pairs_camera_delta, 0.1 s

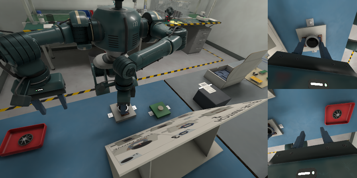R -268 63 405, -8 72 69, -91 23 -35, 53. L -48 78 538, -9 72 69, -7 -69 72, 48. Base. Camera 470, 9 -72 -69

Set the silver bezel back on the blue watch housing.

R: position x=+0 y=+0 z=+0 | L: position x=+0 y=+1 z=+1 rotation rx=-2.1 ry=+19.7 rz=+19.1 grip=-18 | base forward=+0 left=+0 turn_left=+0.0
